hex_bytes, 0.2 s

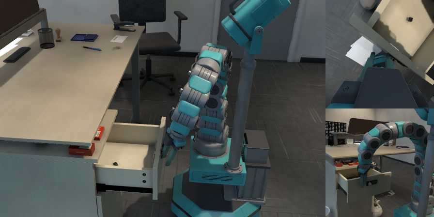R 26 839 1086, -27 95 17, -42 -28 86, 29. Camera 1450, 1 49 87, 100 -2 0

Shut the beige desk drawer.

9348AB872670823799A24
